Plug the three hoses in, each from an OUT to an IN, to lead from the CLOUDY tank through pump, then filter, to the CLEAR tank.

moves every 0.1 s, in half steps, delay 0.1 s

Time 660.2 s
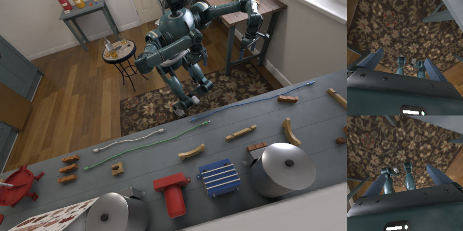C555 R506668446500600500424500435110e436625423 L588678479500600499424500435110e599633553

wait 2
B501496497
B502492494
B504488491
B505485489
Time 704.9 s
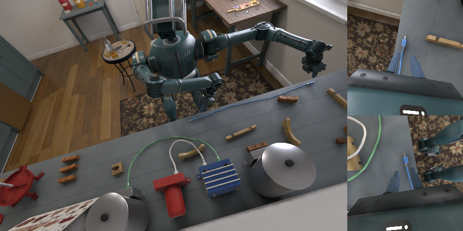C555 R502694391458590489475500597029e454626380 L672693432541590510524500403029e606646488

hold
R485522497 L516522505
R468546492 L534546512
R455566487 L548566516
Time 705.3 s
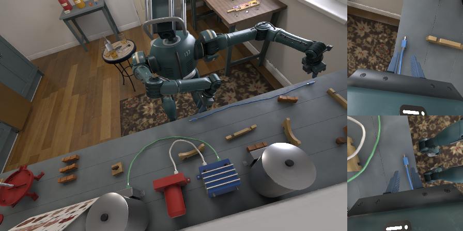C555 R500697390458590489475500597029e453627379 L674696433541591510524500403029e606646488

R451574485499500498500 L552574515
R459574489 L542574515500498500500
R475564494 L527566509
R490550497 L514554505
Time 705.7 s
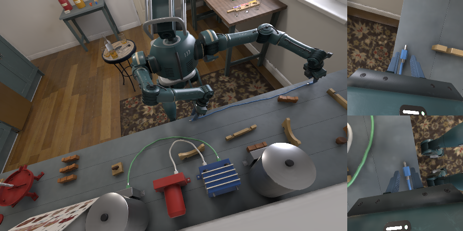C555 R491712388459590489475500597029e447633375 L683711436541591510524500403029e607646481

R497538500 L504540502
R500522500 L500522500
hold
hold
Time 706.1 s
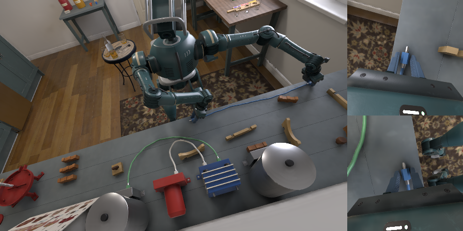C555 R490719388459590489475500597029e447638374 L684718436541591510524500403029e607648478

R500500500500500500471 L500498500500500500471
hold
hold
hold
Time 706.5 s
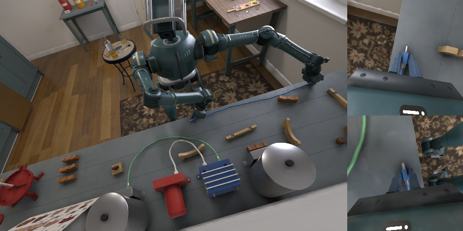C555 R490719388459590489475500597020e447638374 L684718436541591510524500403020e607648478

hold
hold
R503468500 L497468500
R503434500 L493434498500502500500
R495406496502494499500 L480406493500506500500
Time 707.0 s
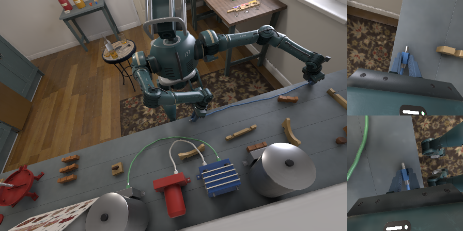C555 R490715388459590489475500597019e447637374 L684714436541591510524500403019e607647479

R481400492500488500500 L465402487500512500500
R462406484500478500500 L443410476500522500500
R446420476500470500500 L424422470501530502500
R438430469501466502500 L411430463501536502500
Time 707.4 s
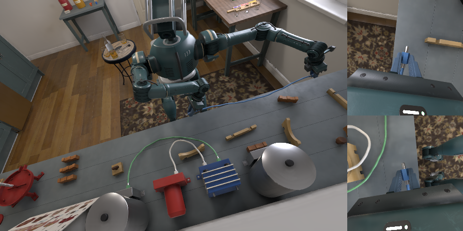C555 R485695385461591484463500593019e440625374 L675695432542590505513500401019e606646488

R439438466501464502500 L407438458500538500500
R442444464500464500500 L405446452500538500500
R442448461498464501500 L402450449500538503500
R447454458498464501500e420476511 L402456445500538503500
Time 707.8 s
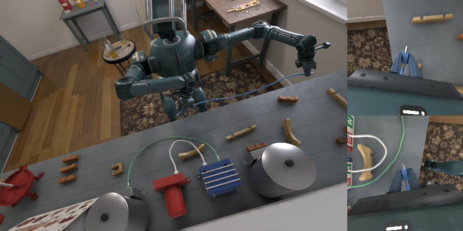C555 R472683378467591475441500581019e422617374 L656682424543590494486500401019e604648495

R451458457501462502500e420482514 L399462441501538502500e503500485
R455464454501464502500 L400468436501538502500
R458470452500464500500 L401470435501536502500
R460474448500464500500 L402476432500536503500
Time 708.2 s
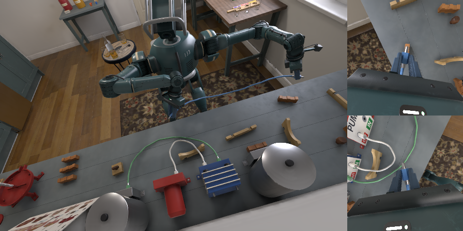C555 R462674369474591467422500562019e405614377 L635674412540590483460500408019e605647493

R463476445500466500500 L402478429500536503500
R466480443500466500500 L404482428500536503500
R468484442500466500500 L405484427500534500500
R469488440500466500500 L406486424500534500500
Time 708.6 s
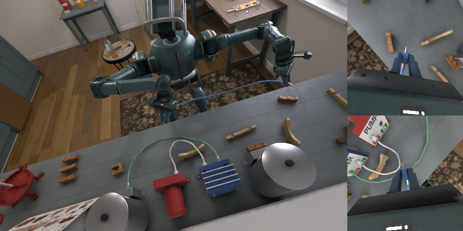C555 R455670357483591462409500540019e391616380 L615669397533591474438500421019e607643484

R472490441498468501500 L409488421500532500500e500464434
R475490438498468501500 L410492420500532503500
R475494438500468500500 L413492420498532501500
R478496436500468500500 L412496419500532500500
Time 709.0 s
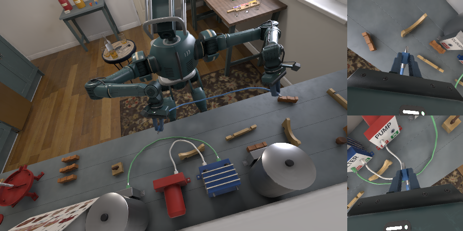C555 R449668345492591458402500518019e381620383 L596667380526591467422500438019e606636469

R480496435500468500500 L414496418500532500500
R481496433500470500500 L414494415500530500500e474472417
R481498433500470500500e492510503 L417498415498530501500e468474416
R485506431498472501500e499508498 L422502411498528501500e464480417
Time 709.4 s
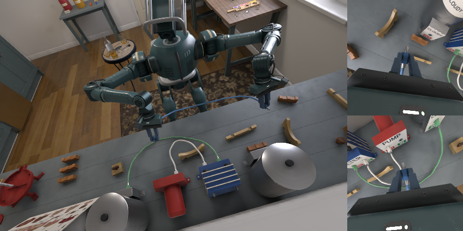C555 R445667331502591458400500496019e376624385 L577666363519591462410501457019e602630451

R488514426498472501500 L428514409498528501500e459490418
R496536422500478500500 L445534409500522500500
R503556422500484500500 L467556412500516500500
R510576431 L491576426
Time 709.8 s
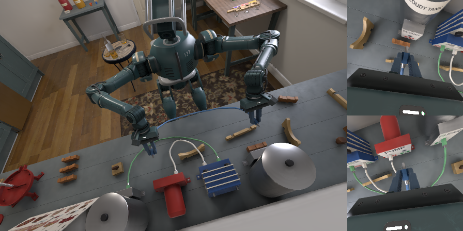C555 R443672315509591459402500479019e377627383 L564671344511591460404500474019e594628434

R513588445498496501500 L506590442498504501500
R511592461 L513592462
R507590477 L512590476e493534485
R504588489 L507588489
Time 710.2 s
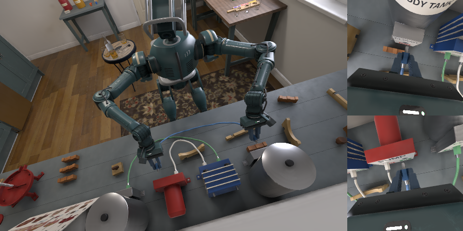C555 R445690304510591459403500476019e384635378 L564689333510591459403500476019e589636425

R501582494 L502582496
R502568499 L503570498
R502552499 L502552499
R500528497 L502526499
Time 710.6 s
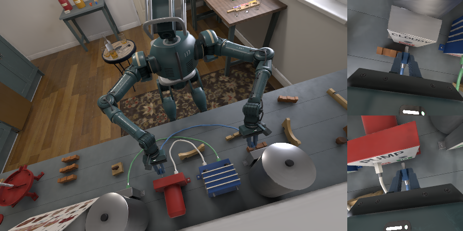C555 R445706303510591459403500476019e385642376 L565705331510591459403500476019e588643423

L500508497
R500500497
L500500497
hold
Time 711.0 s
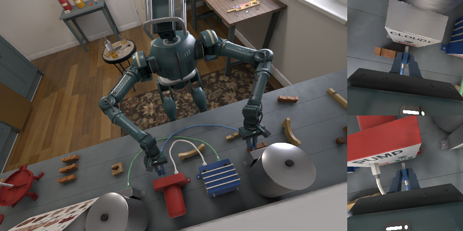C555 R445708302510590459403500476019e386644375 L565707331510591459403500476019e588644422

hold
hold
R499496493 L499496496
R500496487 L501494492
R501496484 L501496489
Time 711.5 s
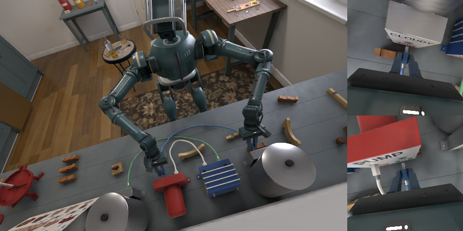C555 R445708301510591459403500476019e387644375 L565707330510591459403500476019e587645422

R502500486 L503498488
R505500486 L503500488
R505500486 L503500488
R503498485 L502500486
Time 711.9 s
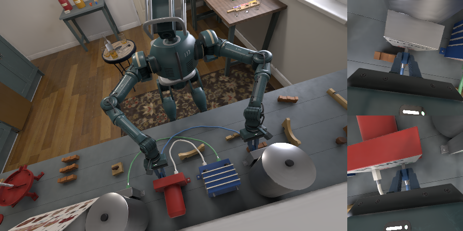C555 R446708299510591459403500476019e389644374 L565706327510591459403500476019e586645420

R505500486 L503500485
R503500488 L505500486
hold
hold
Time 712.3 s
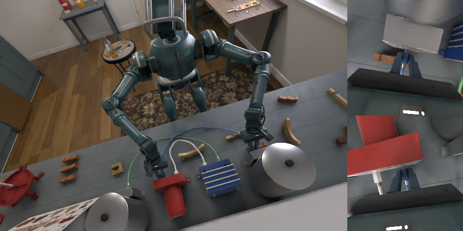C555 R446708297510591459403500476019e391645373 L565706326510591460403500476019e584645419

hold
R505500486 L505500484
R507500480 L506500478
R508500474496500498500 L508500474496500498500
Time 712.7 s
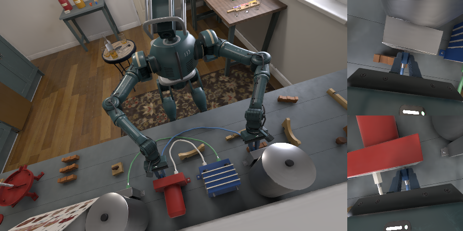C555 R446708297510591460403500476019e392645373 L566706326510591460403500476019e584645418

R508500468 L510500467493500498500
R509500465492498496500 L511502461490500497500
R509500465490498497500 L511502459489500499500
R510500467
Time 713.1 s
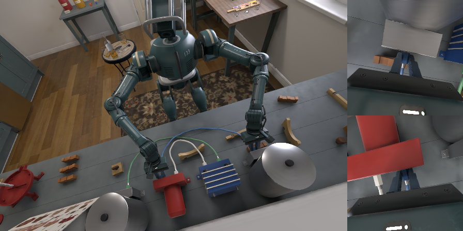C555 R447708295510591460403500476019e394645372 L566706324510591460403501476019e582646417

hold
hold
R505500481496500498500e503492500 L505500481493500501500e504492502
R502500496497500500500 L502500493496500501500
R501500502 L500500500
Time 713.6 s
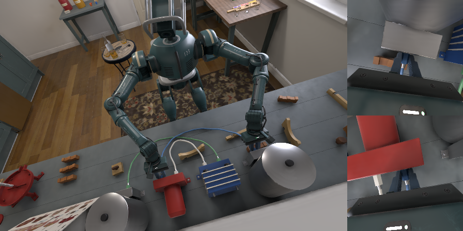C555 R447708295510591460403500476019e394645372 L566706324510591460403500476019e582646416

R499500506499500498500 L498500504
hold
L500498503
hold
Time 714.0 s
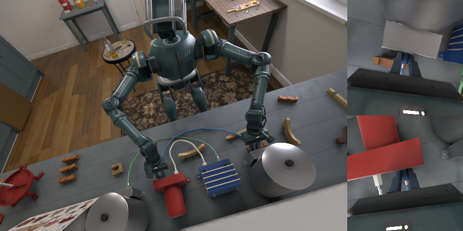C555 R447708295510590459403500476019e392644373 L566706324510591459403500476019e584645417

hold
R498498501500500500500 L498498501500500500500 B500500500
hold
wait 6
R500498500500500500510 L500498500500500500510
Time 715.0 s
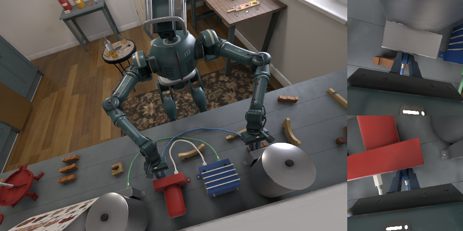C555 R447708295510590459403500476019e392644373 L566706324510591459403500476019e583645418

hold
R500500500
hold
hold
R499482508 L499482508
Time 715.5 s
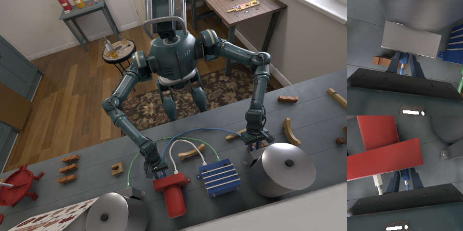C555 R447708295510590459403500476029e392644373 L566706324510591459403500476029e583645417

R496452521 L495454519
R491424540 L489428539
R483418563 L483422563
R480420579 L480424579
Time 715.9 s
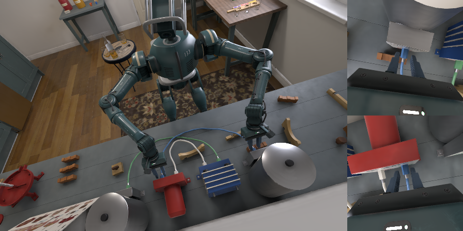C555 R446699299510590458403500476029e387640375 L565698328510591459403500476029e586641421

R478422586 L479426587e537456557
R478426583 L479430584e530464552
R481432577503500500500 L480436579e525472549
R485444565 L483448566
